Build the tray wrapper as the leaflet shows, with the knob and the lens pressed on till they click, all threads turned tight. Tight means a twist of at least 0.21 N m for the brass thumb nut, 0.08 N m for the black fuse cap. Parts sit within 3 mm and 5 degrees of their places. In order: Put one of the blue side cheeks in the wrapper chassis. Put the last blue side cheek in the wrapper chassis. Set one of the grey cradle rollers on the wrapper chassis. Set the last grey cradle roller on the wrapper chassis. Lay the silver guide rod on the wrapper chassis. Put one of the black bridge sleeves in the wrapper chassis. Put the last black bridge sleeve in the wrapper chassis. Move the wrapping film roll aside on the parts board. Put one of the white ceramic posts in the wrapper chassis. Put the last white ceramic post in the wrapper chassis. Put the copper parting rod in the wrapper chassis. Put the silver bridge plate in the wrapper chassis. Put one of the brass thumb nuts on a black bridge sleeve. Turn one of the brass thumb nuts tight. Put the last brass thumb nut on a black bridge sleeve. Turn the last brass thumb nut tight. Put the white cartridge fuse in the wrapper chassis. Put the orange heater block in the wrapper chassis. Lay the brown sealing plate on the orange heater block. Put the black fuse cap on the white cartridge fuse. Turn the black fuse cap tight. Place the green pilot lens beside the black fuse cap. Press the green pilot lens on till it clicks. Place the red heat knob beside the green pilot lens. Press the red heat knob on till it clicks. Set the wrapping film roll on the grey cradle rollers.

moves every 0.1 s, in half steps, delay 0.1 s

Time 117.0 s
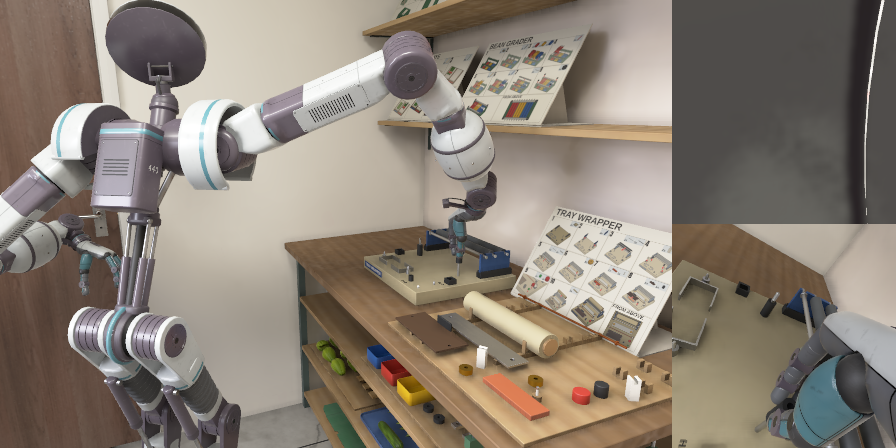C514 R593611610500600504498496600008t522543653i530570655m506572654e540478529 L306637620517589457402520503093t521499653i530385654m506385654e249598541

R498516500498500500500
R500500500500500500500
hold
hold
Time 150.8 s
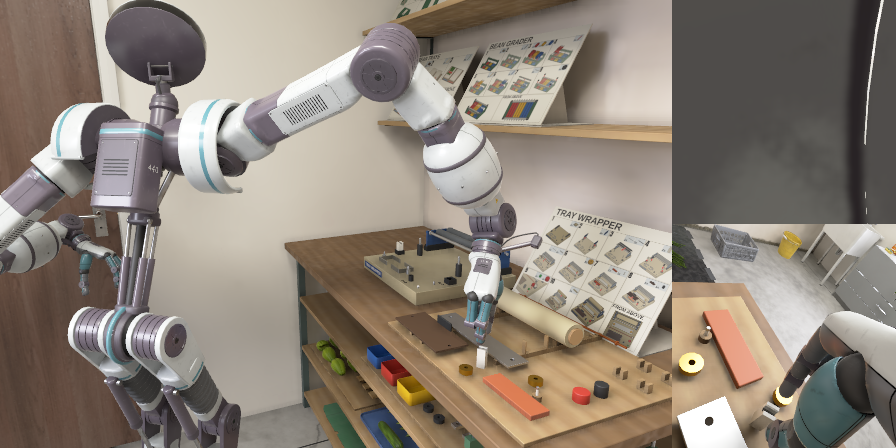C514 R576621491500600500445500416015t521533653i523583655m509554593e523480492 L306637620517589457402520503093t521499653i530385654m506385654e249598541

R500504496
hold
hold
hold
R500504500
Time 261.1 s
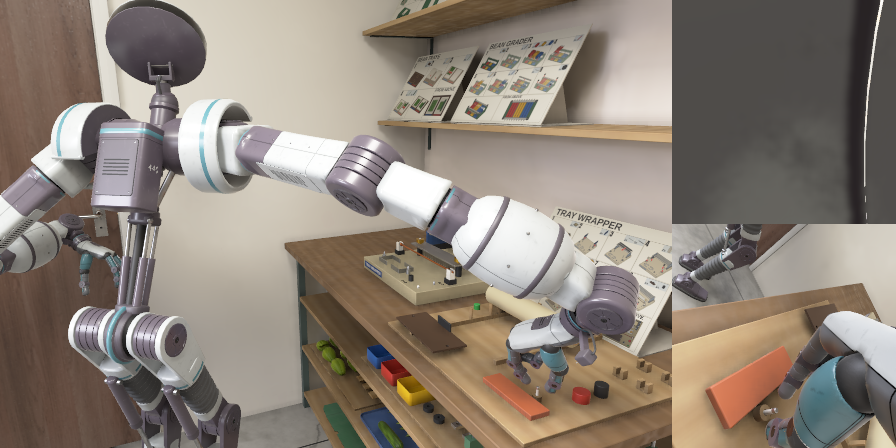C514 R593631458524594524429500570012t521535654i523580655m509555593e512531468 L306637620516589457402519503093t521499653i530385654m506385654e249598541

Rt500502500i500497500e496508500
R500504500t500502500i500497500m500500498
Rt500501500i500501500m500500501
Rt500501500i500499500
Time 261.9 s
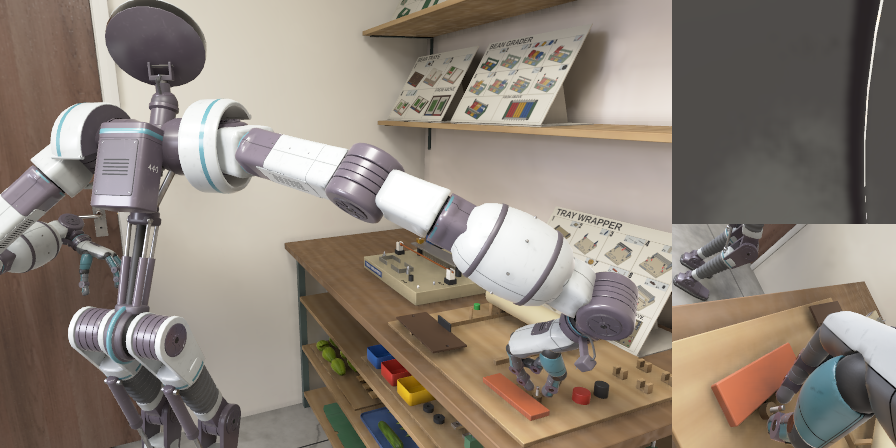C514 R593633458524594524429500570003t522541653i524574655m508554593e511534468 L306637620516589457402519503093t521499653i530385654m506385654e249598541

Rt499504500i500496500
Rt500504500i500495500
Rt500505500i500495500
Rt500502500
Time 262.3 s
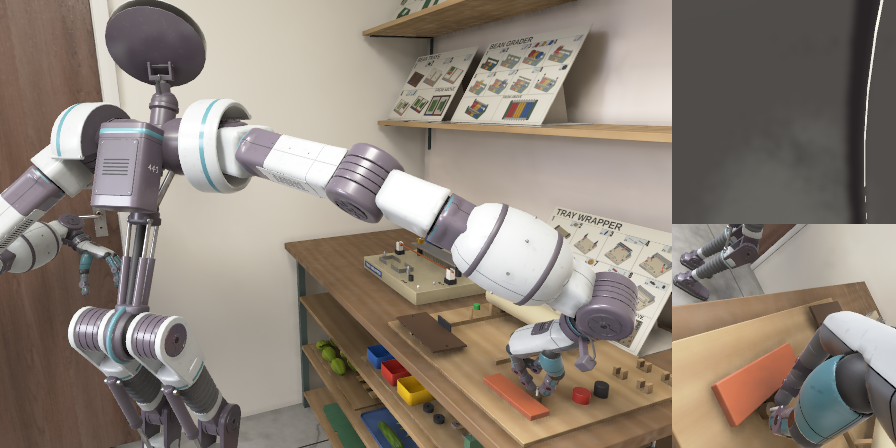C514 R593633458524594524429500570000t521545653i524570655m508554593e511534468 L306637620516589457402519503093t521499653i530385654m506385654e249598541

Rt501503499i501497499m500500499
Rm500500496
Rt501506498i501495498
Rm500500496
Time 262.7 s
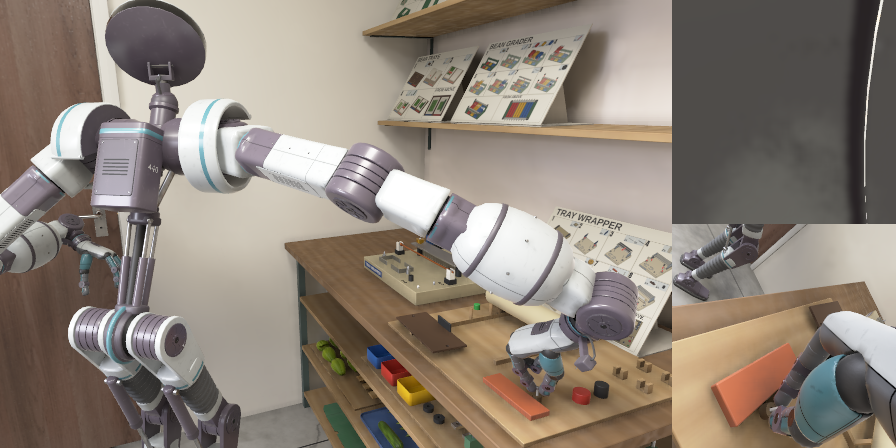C514 R593633458524594524429500570000t522546653i525569655m508555591e511534468 L306637620516589457402520503093t521499653i530385654m506385654e249598541

R500500500500500498500m500500496
hold
hold
R500496500
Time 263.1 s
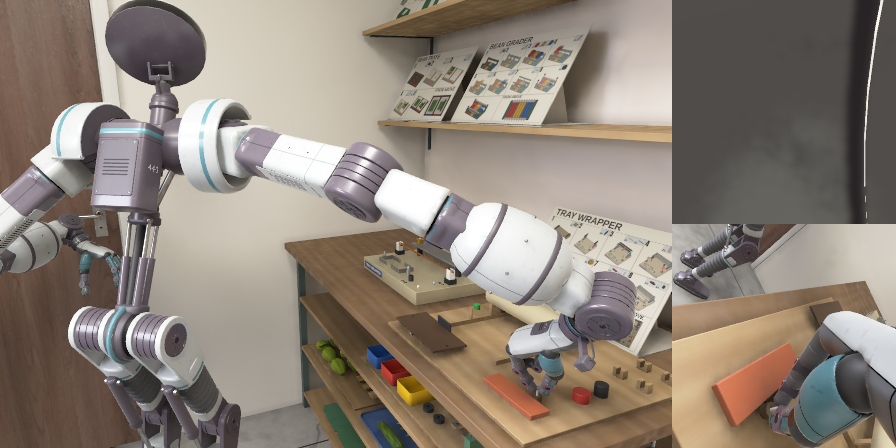C514 R593633458525594524429501570000t521546653i525568655m508555586e511533467 L306637620517589457402520503093t521499653i530385654m506385654e249598541

R500494500e494506494
R500492500e492504494
R500490500e492500494
R500486500e496496494
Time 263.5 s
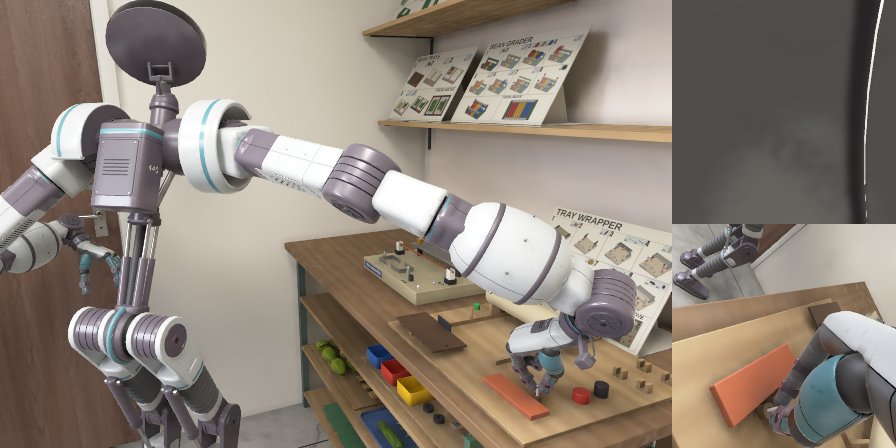C514 R593632458524594524429501570000t521546653i525568655m508555586e510534467 L306637620516589457402519503093t521499653i530385654m506385654e249598541

R500486500
R500486500
R502484500
R506476504
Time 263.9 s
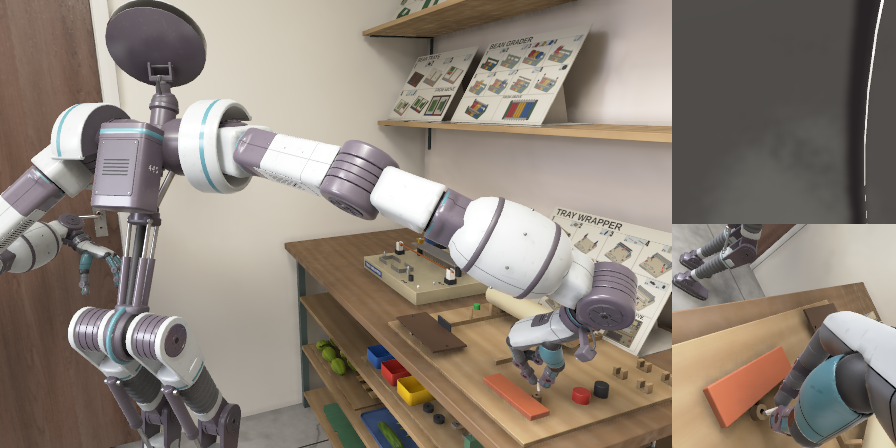C514 R593628458525594524429501570000t521546653i525568655m508555586e509532465 L306637620516589457402519503093t521499653i530385654m506385654e249598541

R511468511500498500500
R525460527498494502500
R536456546496492502500
R542454570494488500500
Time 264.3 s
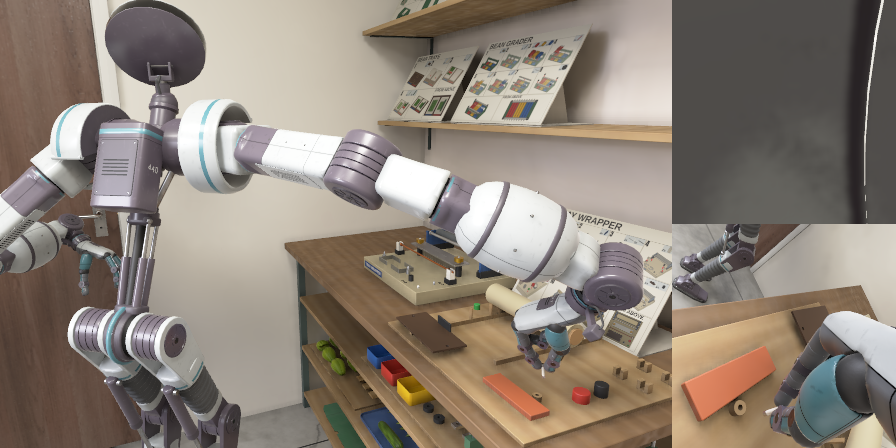C514 R597621462523594524427501568000t521546653i525568655m508555586e510527467 L306637620516589457402520503093t521499653i530385654m506385654e249598541

R541456588492486500500
R535458602492484502500
R524460607492484500500
R514466613492484500500
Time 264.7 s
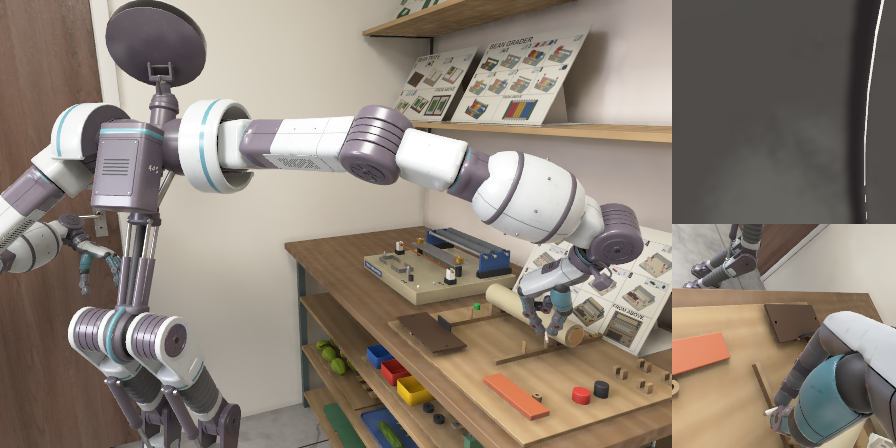C514 R605611482520596520420505559000t521546653i525568655m508555586e517517473 L306637620516589457402519503093t521499653i530385654m506385654e249598541

R508472613492484500500
R502482616494484500500
R496490620492484500500
R490494620492484498500e515480521
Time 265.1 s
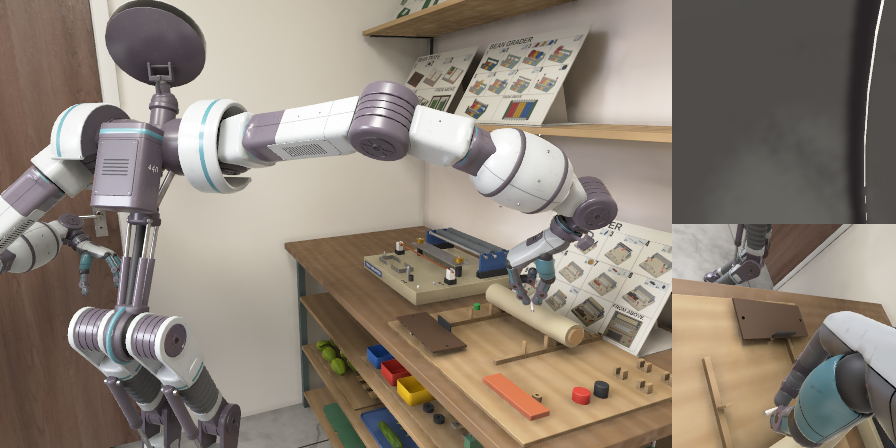C514 R606606506519597516413509549000t521546653i525568655m508555586e521507479 L306637620516589457402519503093t521499653i530385654m506385654e249598541

R484496619492482498500e515488521
R478498617494482498500e517488525
R472500617492484498500e519490527
R468498614492484498500e519490527
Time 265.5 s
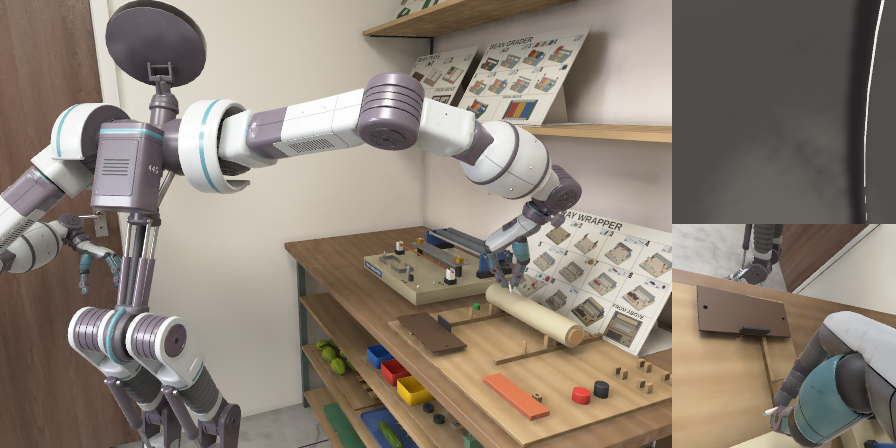C514 R602606532519598511408514536000t521546653i525568655m508555586e525503484 L306637620516589457402519503093t521499653i530385654m506385654e249598541

R462498614494484498500e521496527
R458502612494484498500e520498529
R452502610492484498500e522504531
R446502607492484498500e522508531
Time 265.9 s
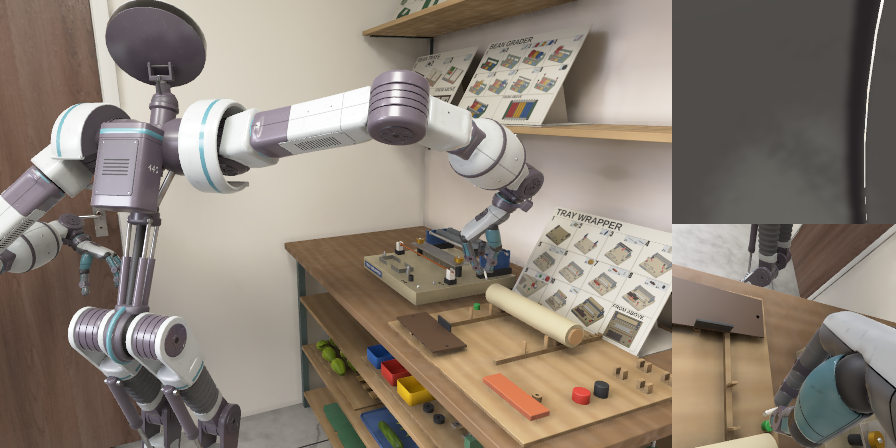C514 R594606557520598508405518524000t521546653i525568655m508555586e529501490 L306637620516589457402519503093t521499653i530385654m506385654e249598541

R442502605492484498500e522508533
R436502603494484498500e522512533
R431504598494484496500e522516533
R425510590494484496500e520518531
